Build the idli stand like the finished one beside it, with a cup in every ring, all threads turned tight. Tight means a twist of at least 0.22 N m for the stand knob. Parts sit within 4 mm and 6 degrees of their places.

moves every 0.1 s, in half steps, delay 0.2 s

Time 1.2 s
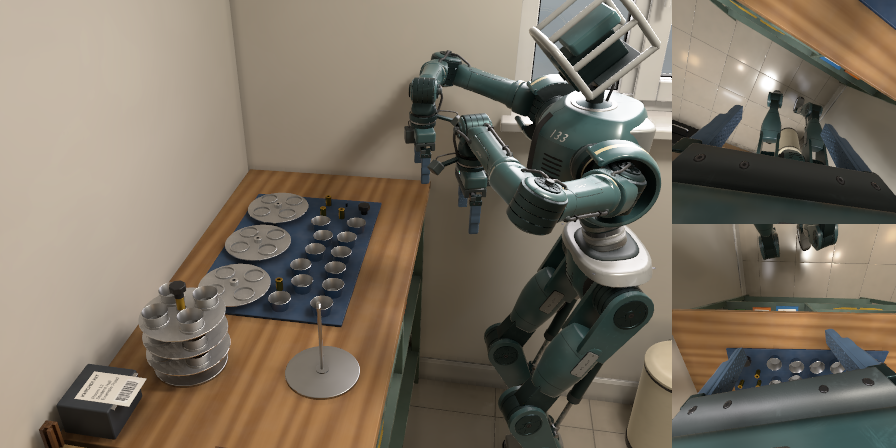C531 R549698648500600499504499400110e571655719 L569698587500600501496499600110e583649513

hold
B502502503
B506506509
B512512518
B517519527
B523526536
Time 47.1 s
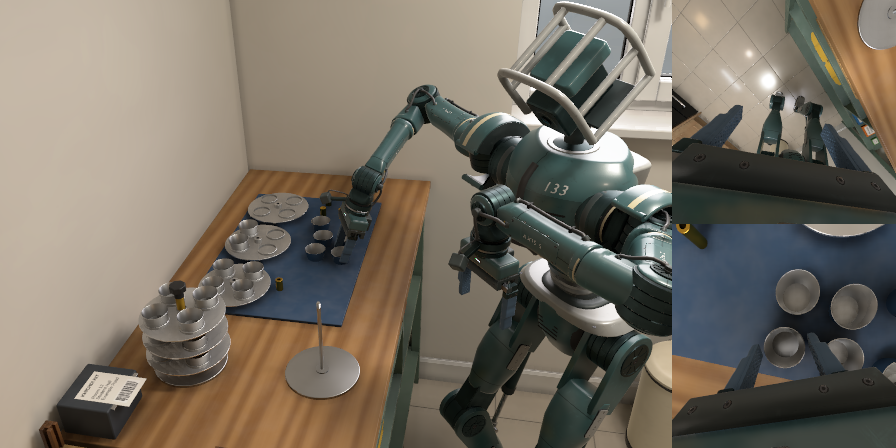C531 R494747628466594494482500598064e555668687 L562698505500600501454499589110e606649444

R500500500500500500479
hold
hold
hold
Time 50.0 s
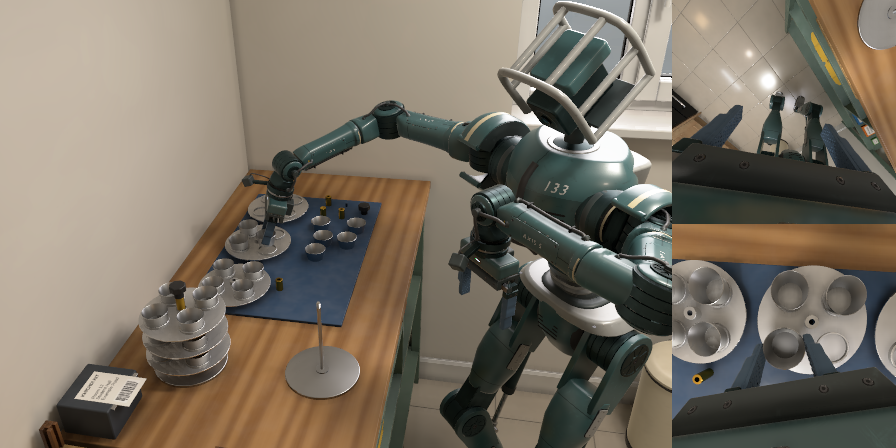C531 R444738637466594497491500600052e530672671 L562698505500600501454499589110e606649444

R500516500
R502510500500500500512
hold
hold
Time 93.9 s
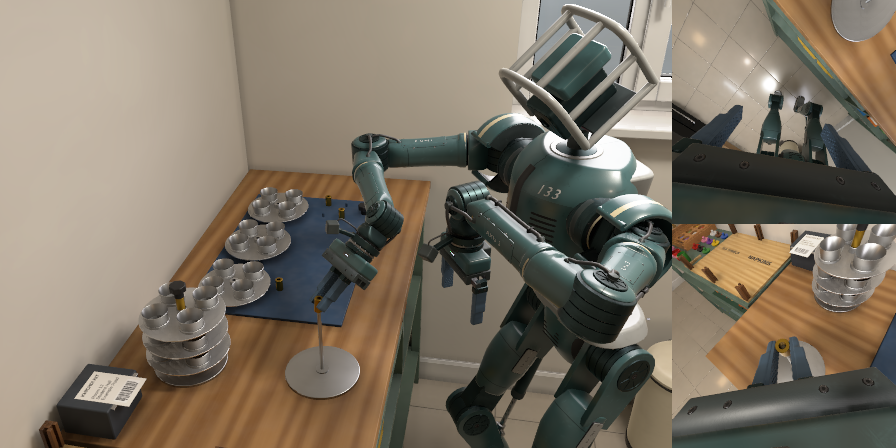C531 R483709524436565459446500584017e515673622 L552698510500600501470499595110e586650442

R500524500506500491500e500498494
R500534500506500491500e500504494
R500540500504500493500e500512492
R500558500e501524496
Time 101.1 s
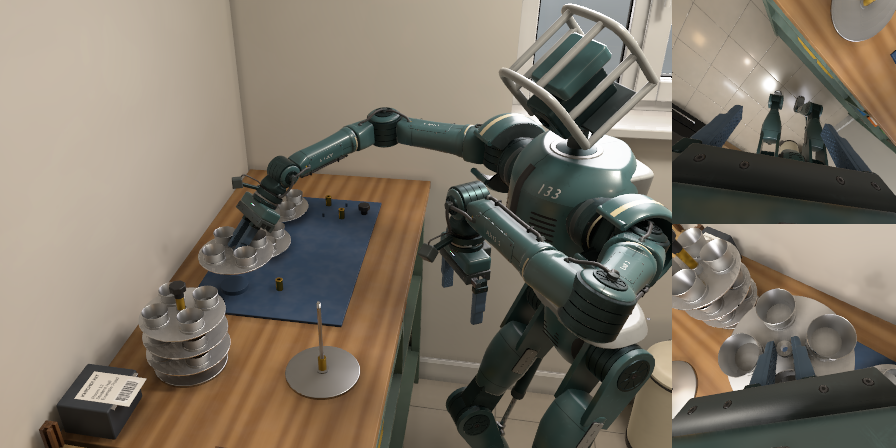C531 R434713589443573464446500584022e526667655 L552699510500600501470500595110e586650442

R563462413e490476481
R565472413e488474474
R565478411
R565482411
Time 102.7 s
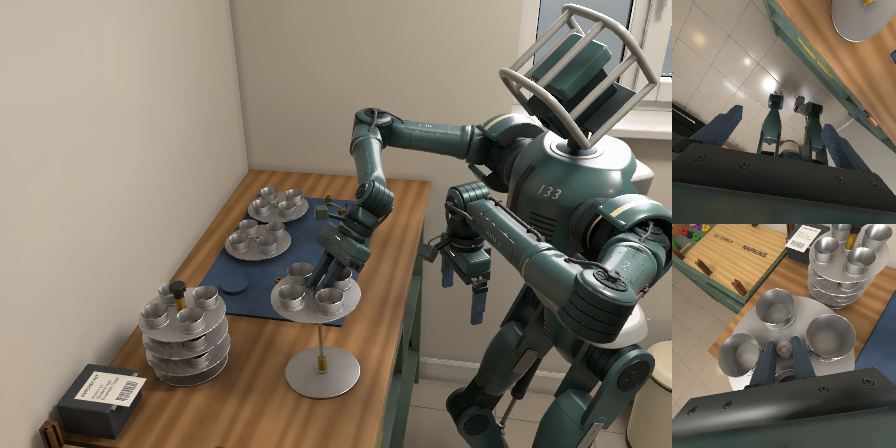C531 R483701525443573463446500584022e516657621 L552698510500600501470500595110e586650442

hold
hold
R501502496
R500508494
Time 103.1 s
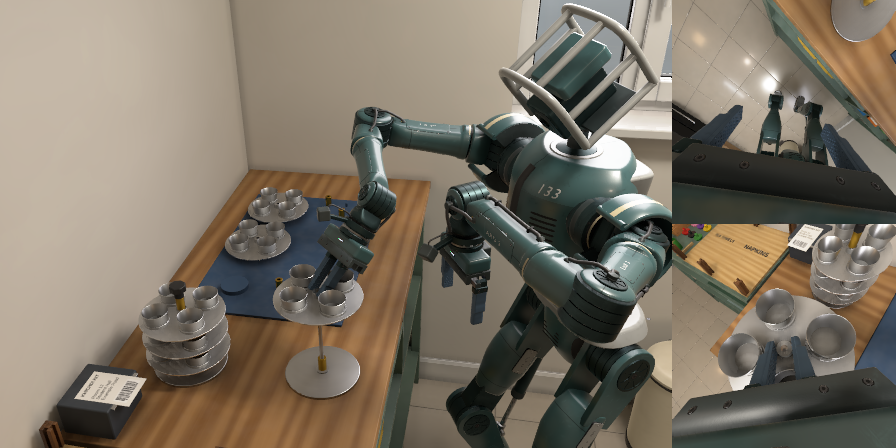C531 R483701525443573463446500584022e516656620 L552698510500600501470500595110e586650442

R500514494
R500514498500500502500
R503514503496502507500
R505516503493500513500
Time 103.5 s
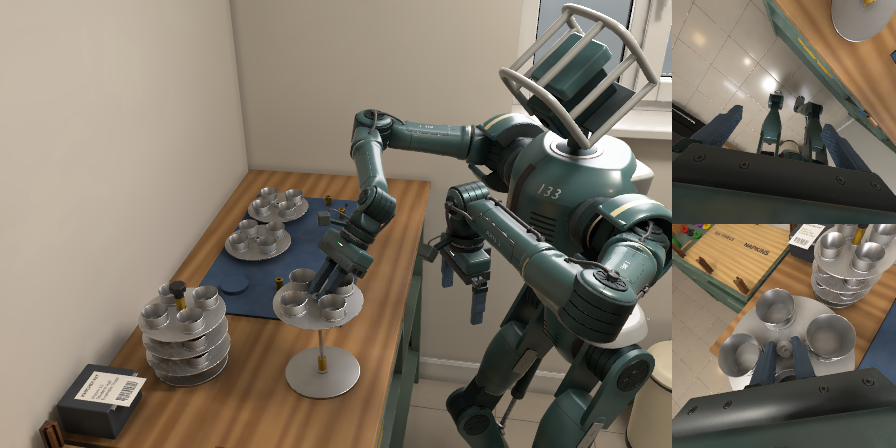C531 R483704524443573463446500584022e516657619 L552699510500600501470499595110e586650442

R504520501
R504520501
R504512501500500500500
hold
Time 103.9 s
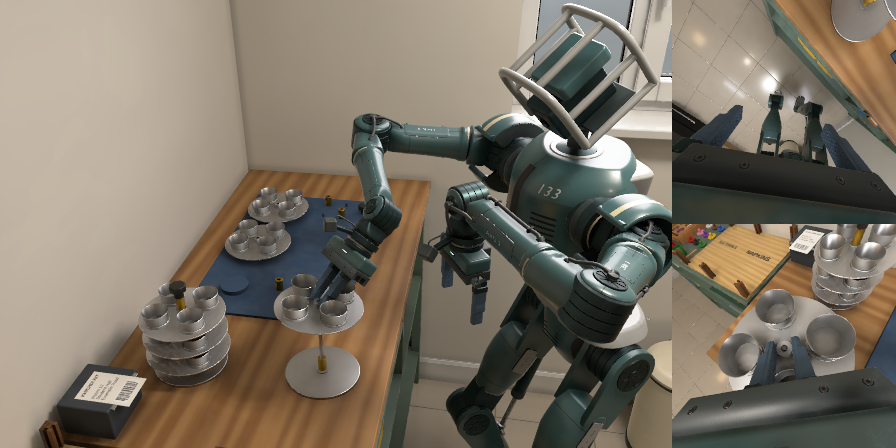C531 R483708524438568461446500584022e515661620 L552699510500600501470499595110e586650442

hold
R502510500503500495500
R500522500506500491500
R500534500506500491500
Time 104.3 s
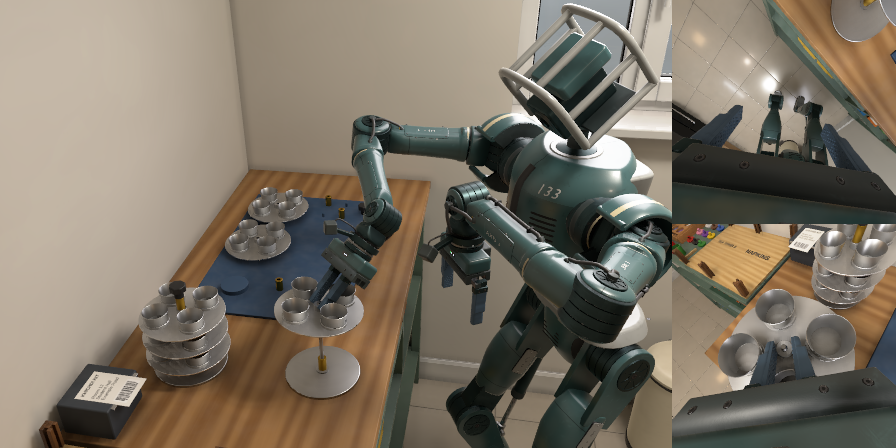C531 R483709524438568461446500584022e515661620 L552699510500600501470499595110e586650442

R500540500503500495500
R500554500e498522491
R502570500
R502578499
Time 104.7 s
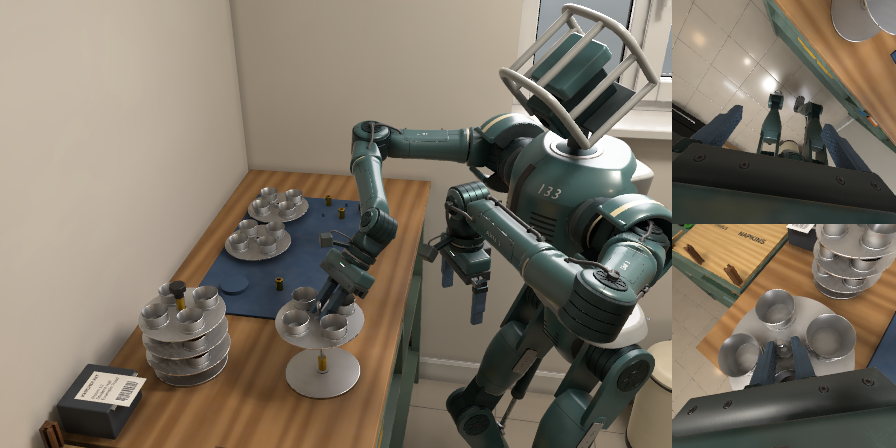C531 R483717524442573464446500584022e515664618 L552698510500600501470500595110e586650442

R502578500
R502566500
R501550502
R502534500e501514496
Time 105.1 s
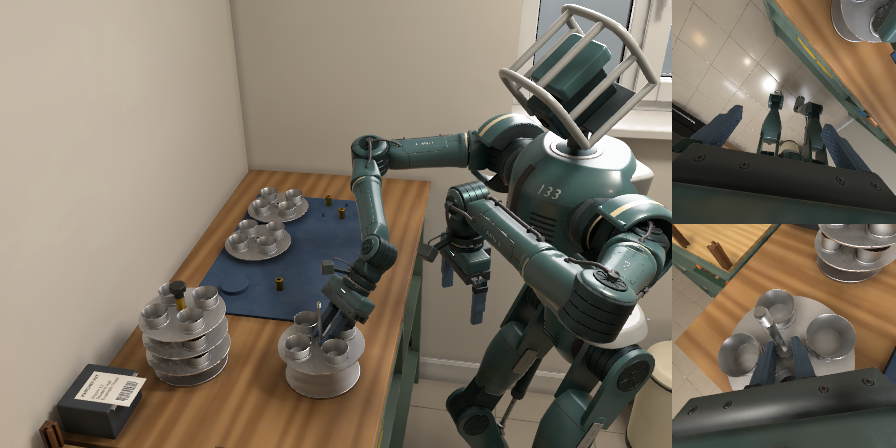C531 R483734524442573464446500584022e515674616 L552698510500600501470500595110e586650442

R502524500500500498510
R500512500500500498505
R503504503
R511488507
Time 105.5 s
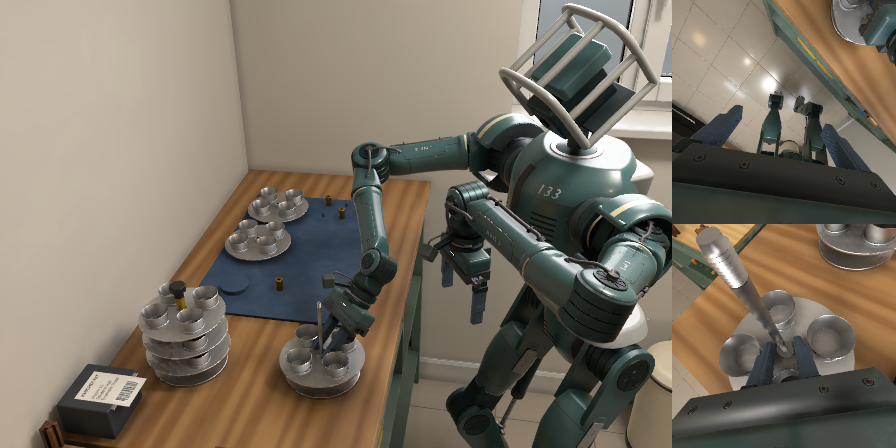C531 R483740524442573464447500584031e515676615 L552698510500600501470499595110e586650442

R521474514
R531460518
R531456526
R518462542500502500500
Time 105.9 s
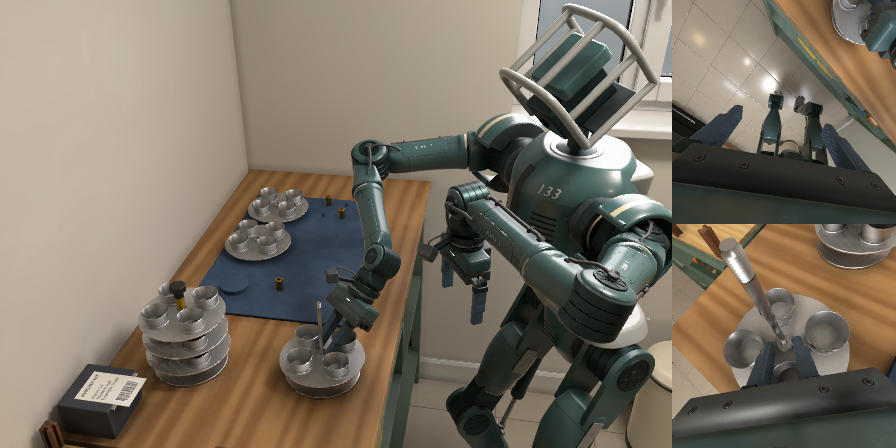C531 R486737526443573464446500584027e515675617 L552699510500600501470499595110e586650442

R499472562500506502500e507480555
R480484581500508502500e513482573
R464492596500510500500e518486585
R453500604500512500500e527494589
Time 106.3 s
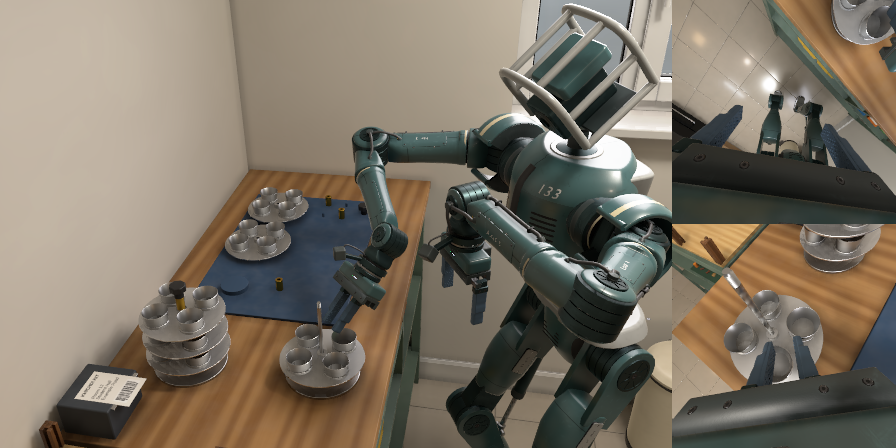C531 R489729536441573465449500586027e515671626 L552698510500600501470499595110e586650442

R449504605500512500500e531498584
R448508602500510502500e534500579
R448510600500510502500e534500570
R446514602500512502500e536502563
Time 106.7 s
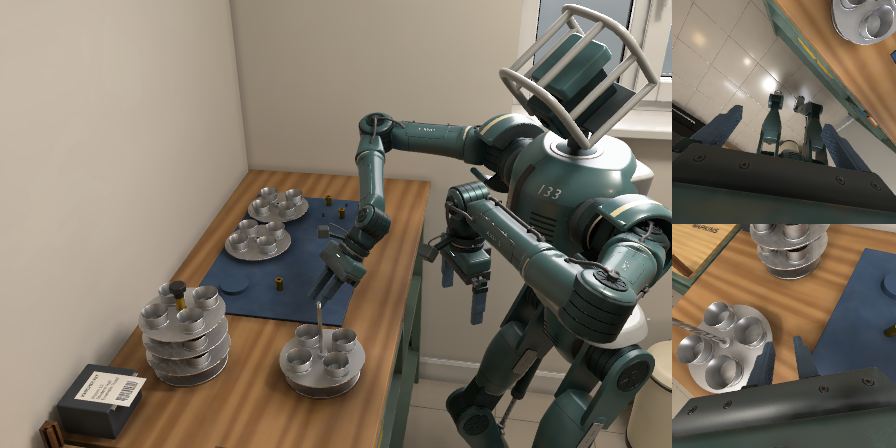C531 R479729557438572469456500590027e520669644 L552698510500600501470499595110e586650442

R445514598500512502500
R445518598500512500500
R445520596500512500500
R447522588500510502500e523500531
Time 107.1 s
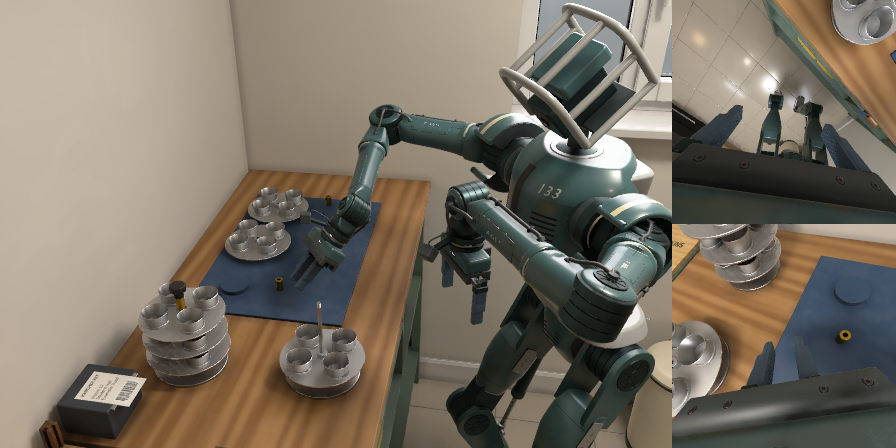C531 R467732578435571474463500593027e527670658 L552698510500600501470499595110e586650442

R457524574501508502500e517500521
R468522554502506500500
R479520536500504500500
R490512516
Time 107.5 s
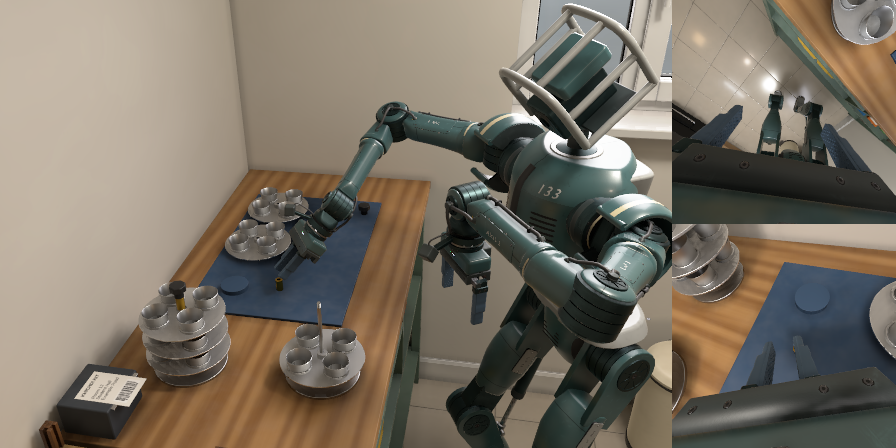C531 R456737595433571479469500595027e533671664 L552698510500600501470499595110e586650442

hold
hold
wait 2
R503512497
R503524495
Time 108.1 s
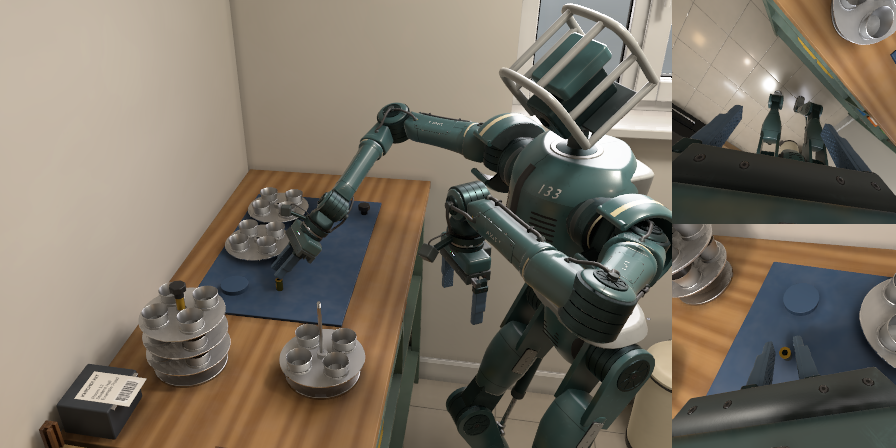C531 R454739598433571479470500596027e533672665 L552698510500600501470499595110e586650442

R503532497
R500532500
R502530500
R502524500
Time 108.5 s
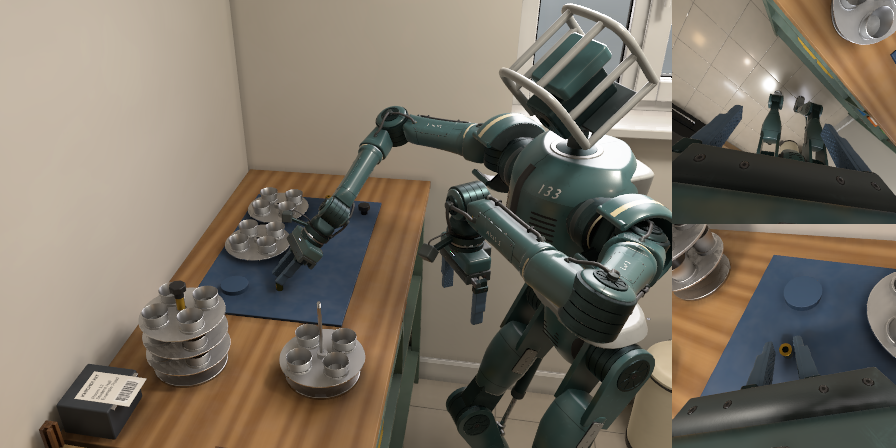C531 R455743597433571479470500596027e533674664 L552698510500600501470499595110e586650442

R500514500
R500506500
hold
R500500500500500500473
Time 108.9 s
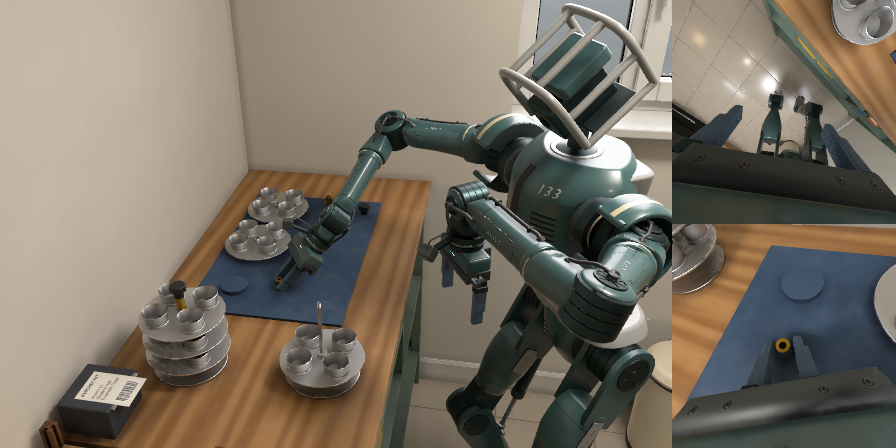C531 R455748598433571479470500596027e532676663 L552698510500600501470500595110e586650442

hold
hold
hold
hold
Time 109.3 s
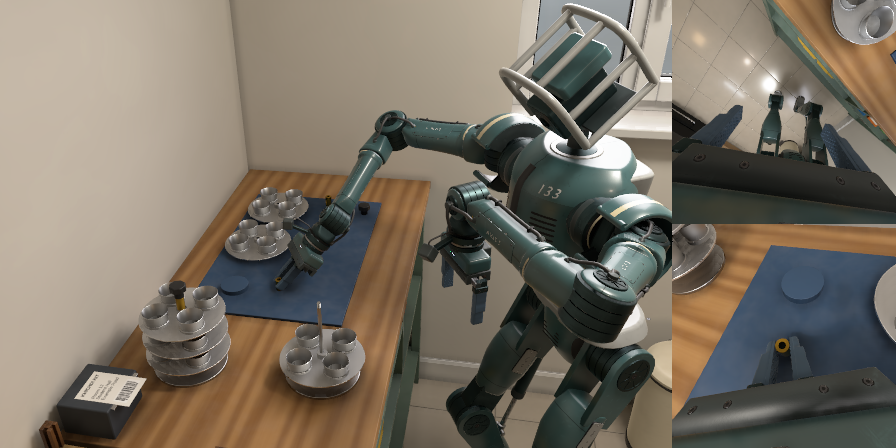C531 R455748598432571479470500596017e532676663 L552698510500600501470499595110e586650442

hold
R500482500
R500462498
R502438492e502466507
R508424484500498500500e504464507
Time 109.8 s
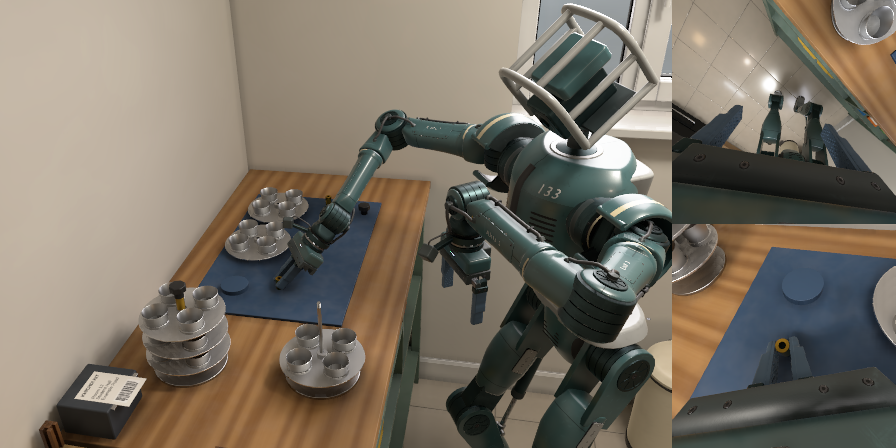C531 R455746598433571479470500596017e532676664 L552698510500600501470500595110e586650442

R517416463500496500500e501468504
R526416445500492500500e496470493
R532424430500490500500e486472482
R537430418500488500500e482470475
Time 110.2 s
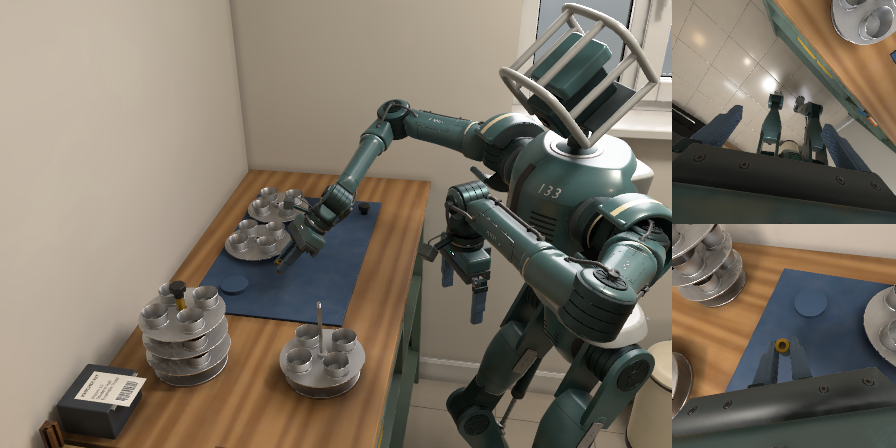C531 R458730592433571478468500595017e533669665 L552698510500600501470500595110e586650442

R540438413500488500500
R541446411500488500500
R542450407500488500500
R544456406500488500500
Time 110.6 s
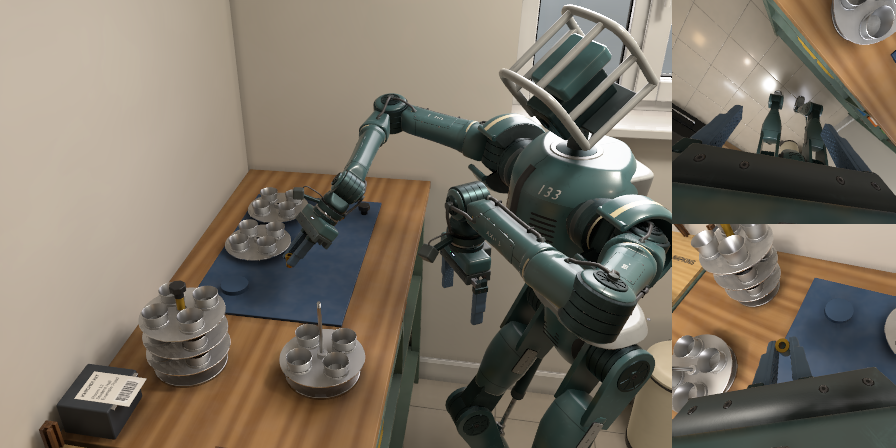C531 R467714573435571472460500591017e528662658 L552698510500600501470500595110e586650442

R545460404500488500500e469472441
R547464402498488500500e470472431
R547468402498490500500e472476429
R547474402500490500500e474480421
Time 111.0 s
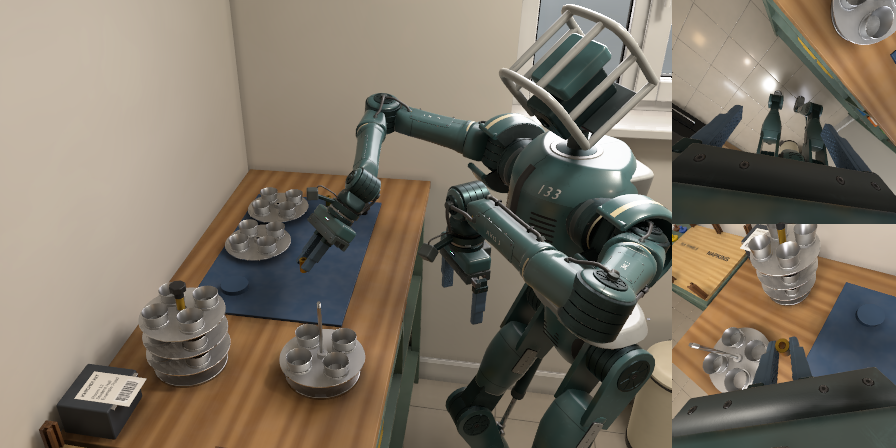C531 R477706553438571466452500588017e522657646 L552698510500600501470500595110e586650442

R541480409500492500500e479482420
R538484421500494500500
R529492441
R520496460
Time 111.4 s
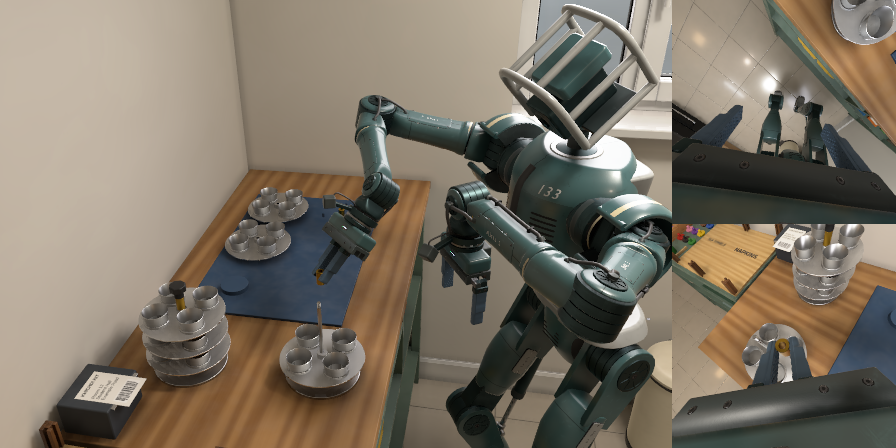C531 R485702536440571463447500585017e518654633 L552698510500600501470500595110e586650442

R509500480
hold
R500500500
hold
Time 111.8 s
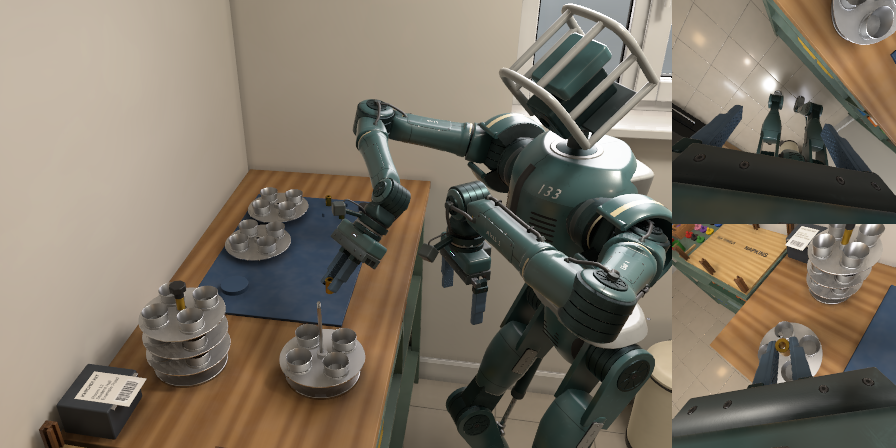C531 R489701529441571463447500585017e517653624 L552698510500600501470500595110e586650442

hold
R491500494
R483500487
R480502483
R480502481
R482506483
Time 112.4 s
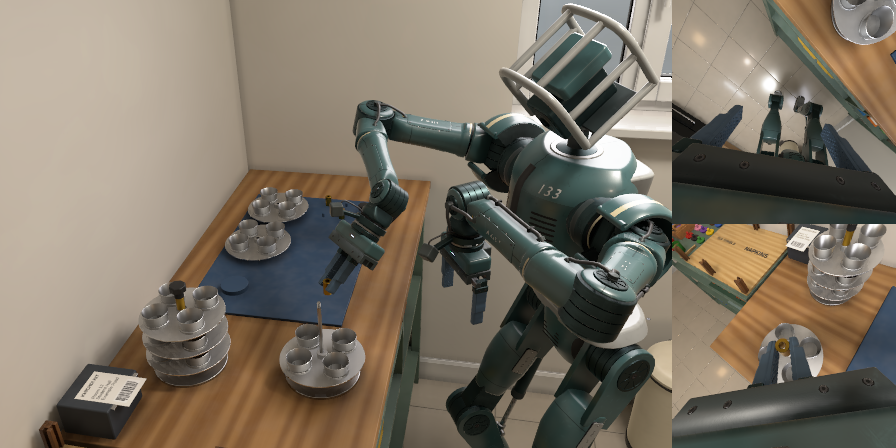C531 R488701528441571463447500585017e517653623 L552698510500600501470500595110e586650442

R483508485
R490512491
R497514497500500502500
R501518502496500507500
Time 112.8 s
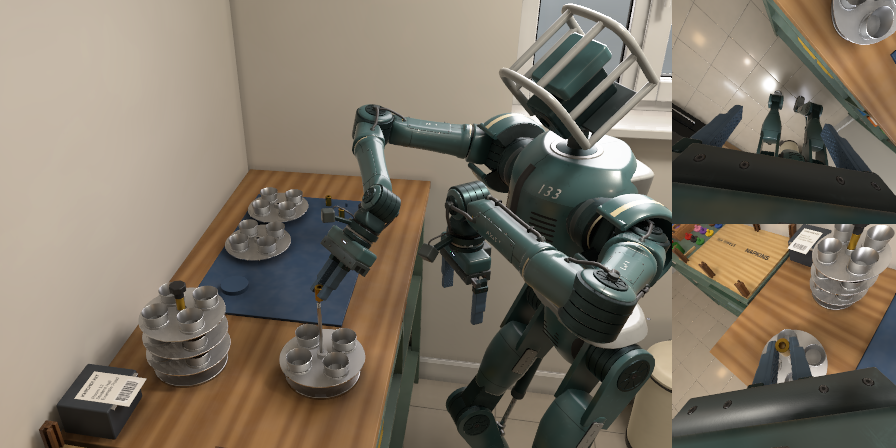C531 R483702524441571463447500584017e516655619 L552698510500600501470500595110e586650442

R505520503493500513500e499508512
R503522503
R502518500497500503500
R502514500
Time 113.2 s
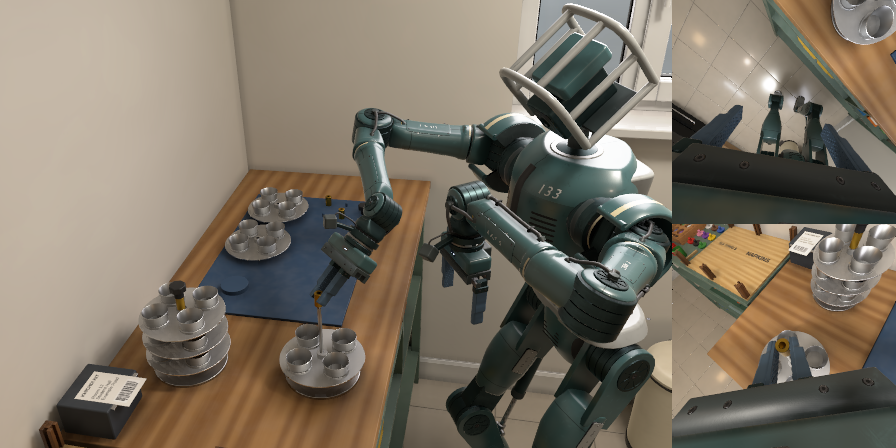C531 R484706524437567461447499585017e516657620 L552698510500600501470499595110e586650442

hold
hold
hold
R502514500504500493500
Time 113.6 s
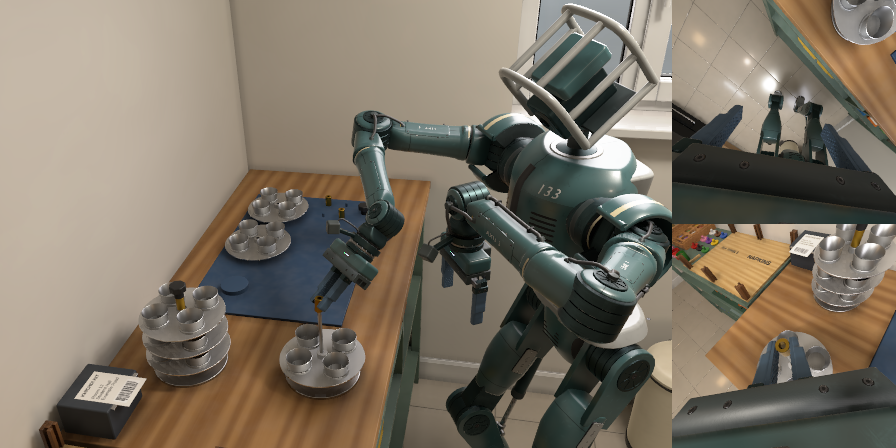C531 R483708524436565460447500584017e515658620 L552698510500600501470499595110e586650442

R500528500507500489500
R500542500506500491500
R500552500503500495500
R500570500
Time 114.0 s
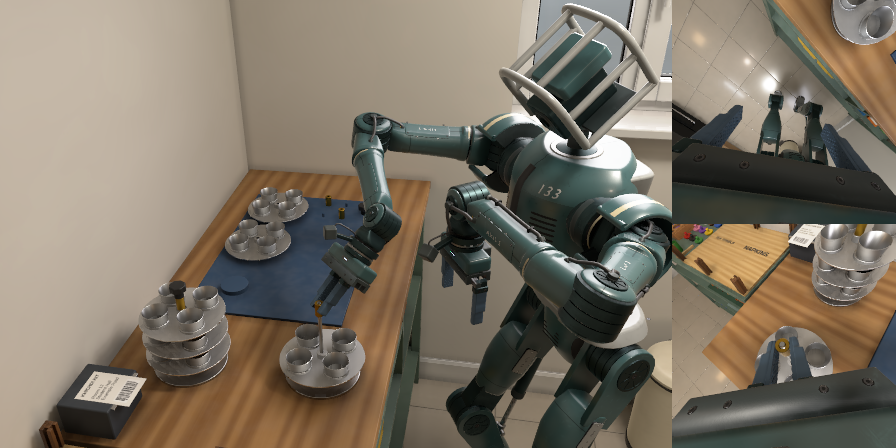C531 R483713524439570462447500585017e515660619 L552698510500600501470499595110e586650442

R500582500e497544489
R500578500e497540489
R502566500e500532494
R502546500
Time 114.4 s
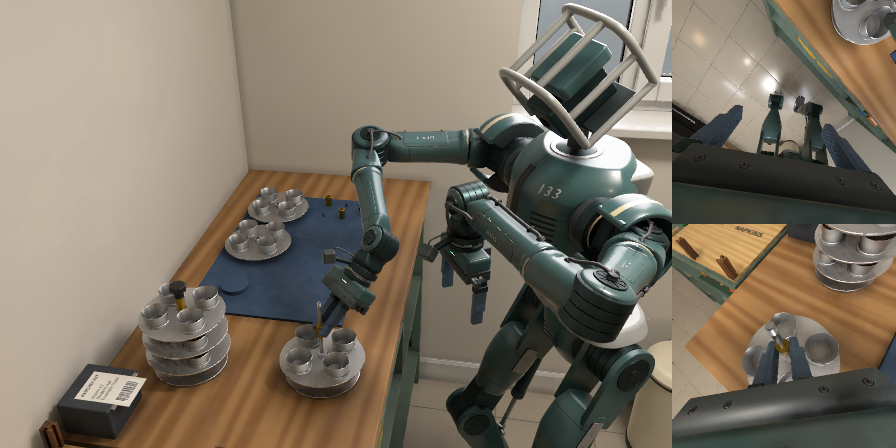C531 R483729524440571462447500585017e514669616 L552698510500600501470499595110e586650442

R502530500500500500510
R502514500
hold
hold
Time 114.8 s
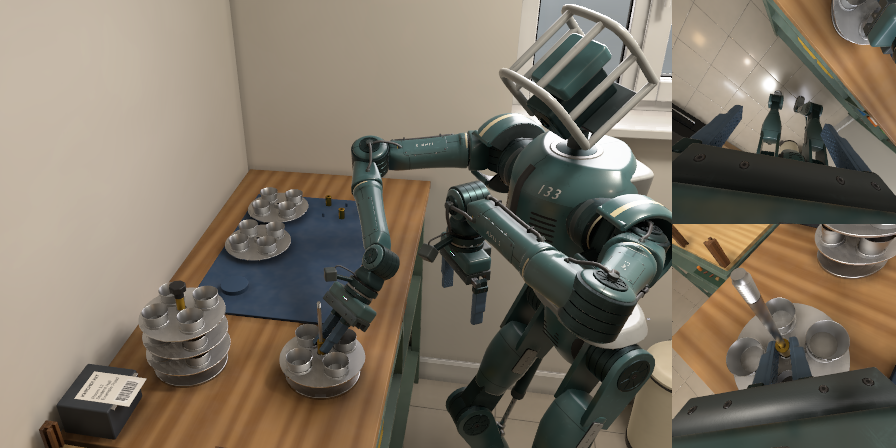C531 R483736524440571462447500585021e514672616 L552698510500600501470500595110e586650442

R500498502
R509488506
R520474511
R529464517
R531460524
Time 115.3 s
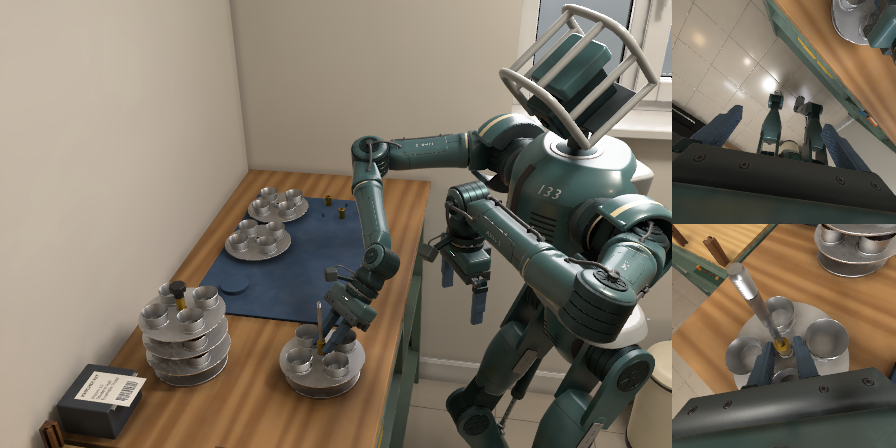C531 R484736525440571462447500585027e514672616 L552698510500600501470499595110e586650442

R522466536
R506474551e507480553
R486484571500500498500e513480571
R474490586e521484590
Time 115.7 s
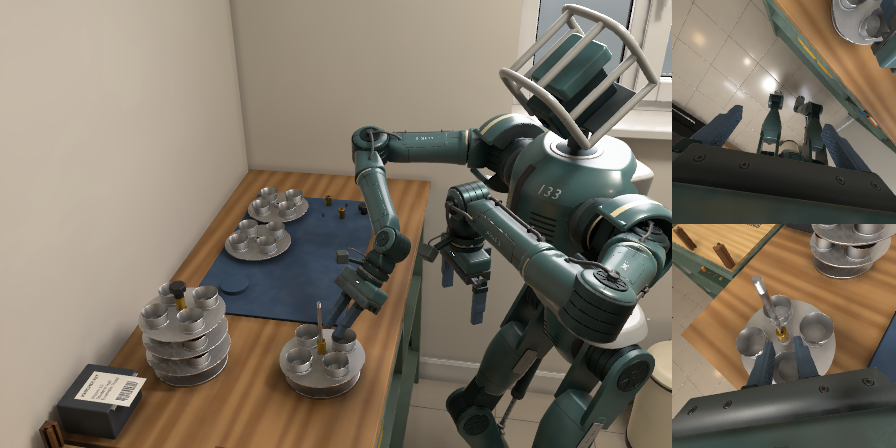C531 R490728530440571462446500584027e515668622 L552698510500600501470499595110e586650442

R467494599e529490598
R465498600e536490596
R460502603
R458504601502500499500
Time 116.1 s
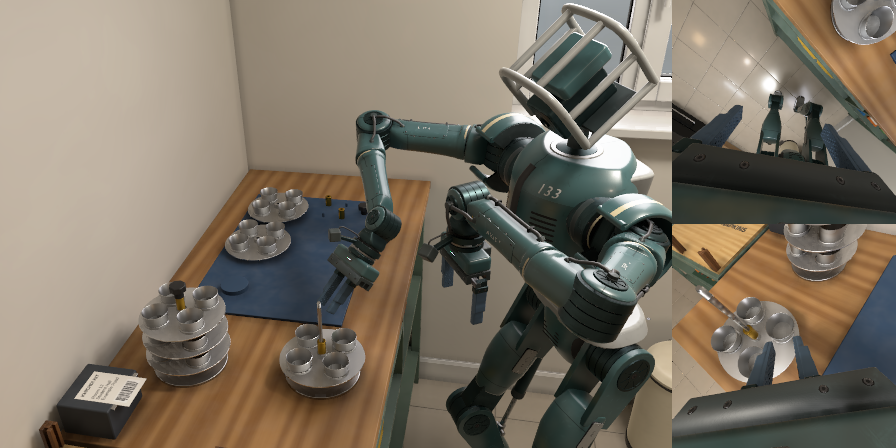C531 R485725547441571462446500584027e519665640 L552698510500600501470499595110e586650442

R456502600
R454502600500500498500e548496565
R454506600e549496562
R454506600e547498553
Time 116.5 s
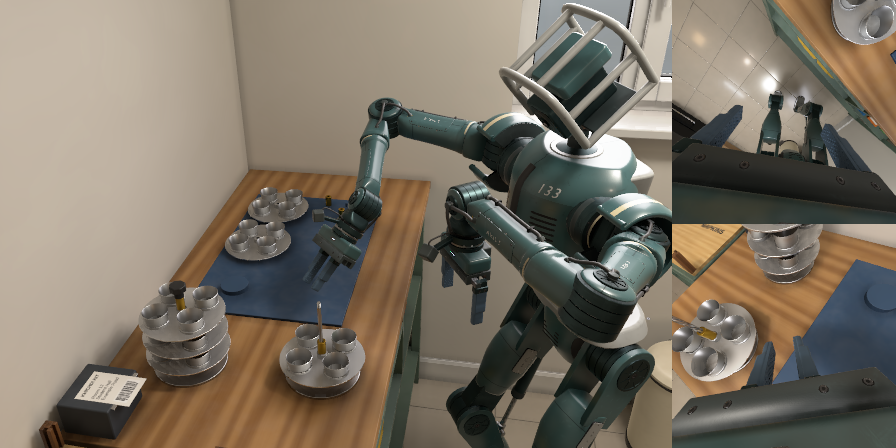C531 R476725568441572463446500584027e528665658 L552698510500600501470499595110e586650442

R454506600
R454508600502500499500
R455508598
R454510600
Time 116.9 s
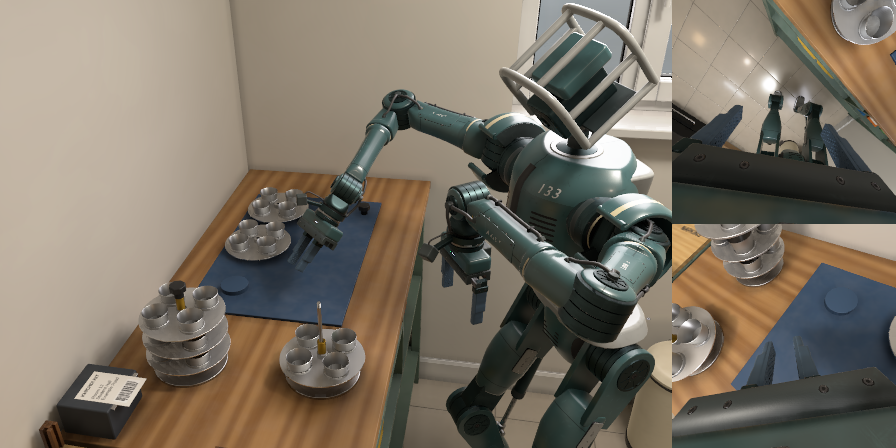C531 R466727589441572462446500584027e537664670 L552698510500600501470499595110e586650442

R453510598
R453510598500500498500
R453512598
R453514598
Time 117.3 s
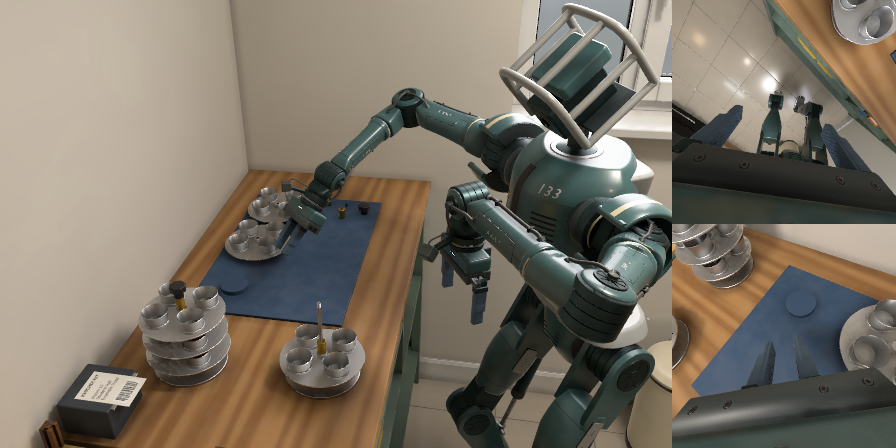C531 R456728609442572463446500584027e544665675 L552698510500600501470499595110e586650442

R453514596
R453516598502498499500
R458516586
R463516573
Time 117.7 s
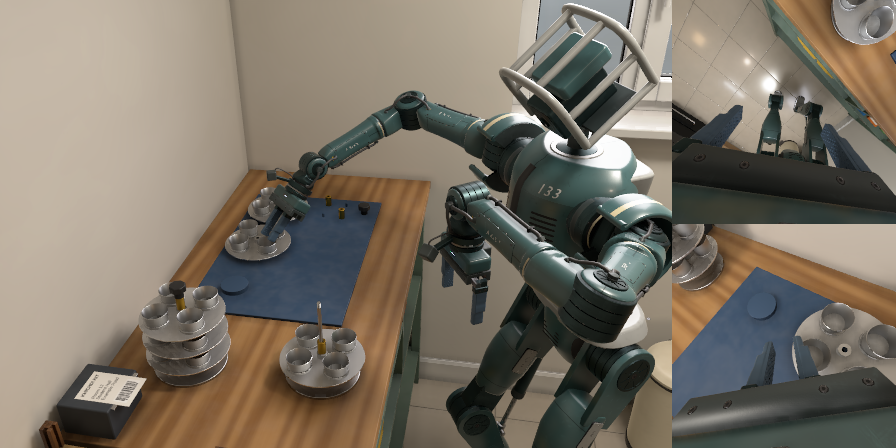C531 R446731630442573463447501585027e545668676 L552698510500600501470499595110e586650442

R472516553
R483516537
R492510516
R497504505
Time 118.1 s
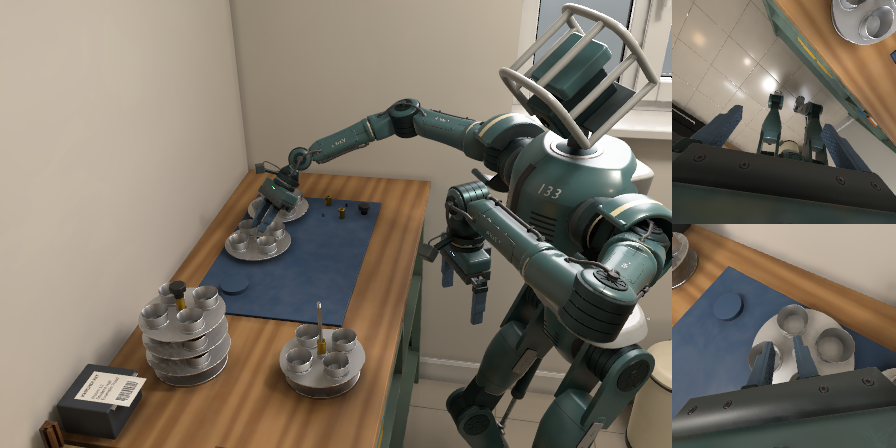C531 R437735646443573463446500584027e540673672 L552698510500600501470499595110e586650442

hold
hold
R500514502
R499528506500502500500e494502492
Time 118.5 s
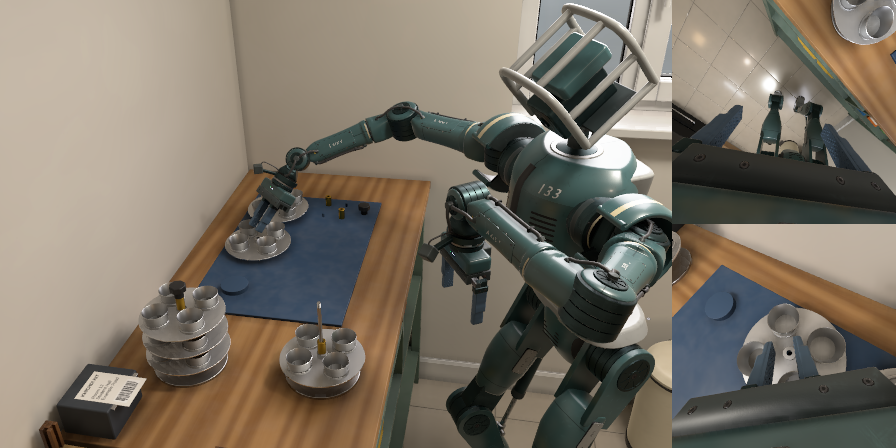C531 R437736647443573463446500584027e540674672 L552698510500600501470499595110e586650442

R499534504e492508492
R500530502
R502530500
R500524500
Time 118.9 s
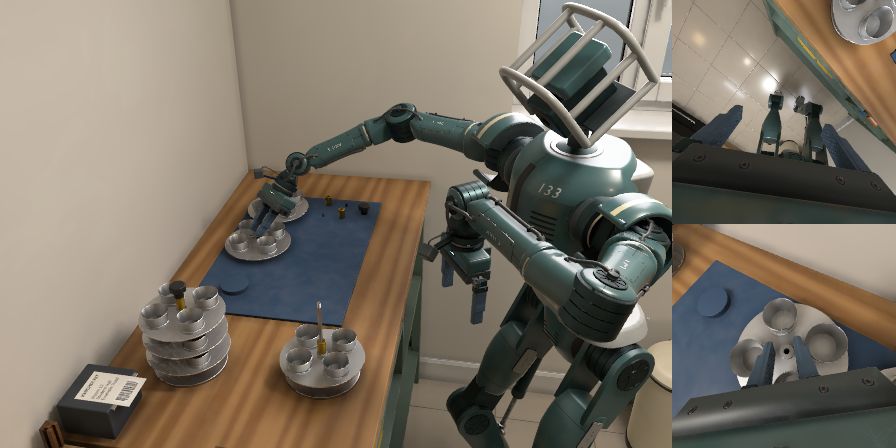C531 R436740648442573463446500584027e539674671 L552698510500600501470499595110e586650442

R500516500
hold
hold
R500500502502500500473
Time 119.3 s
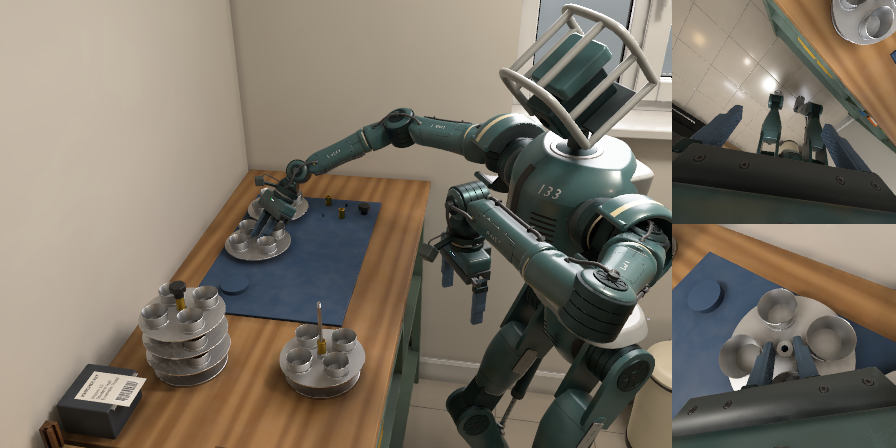C531 R436745648442573463446500584027e538677670 L552698510500600501470499595110e586650442

hold
R500500500
hold
hold
